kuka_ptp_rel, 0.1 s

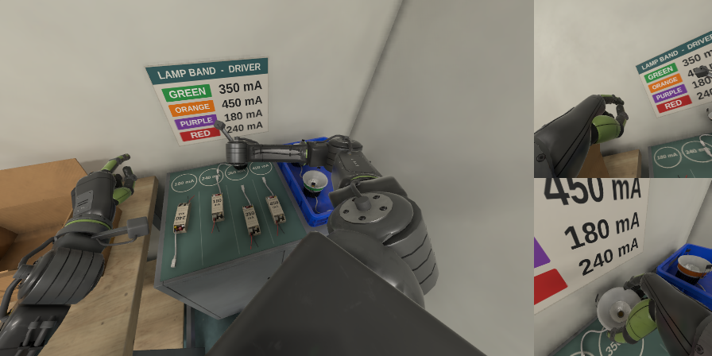R joints 50 58 -60 107 18 -93 144, 550 -398 980, 63 0 -78, 1 -100 1, 69, tips 15 5 124, 21 90 125, 4 87 125, -12 86 121, -27 86 110. L joints 49 26 -59 123 -3 -59 69, 506 -46 1123, 57 -51 -65, -68 15 -71, 0, tips 33 -78 95, 29 -110 121, 5 -40 64, -10 -38 59, -22 -37 54. Torso joints 478. Base. Head -47 47. Camera 78 -60 1446, 47 -50 -73, -73 -69 0

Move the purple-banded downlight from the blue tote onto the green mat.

R: PTP_REL {A1 -0.25, A2 0.24, A3 0.03, A4 0.40, A5 -0.04, A6 -0.07, A7 0.21}
R: GRIP(53.6)
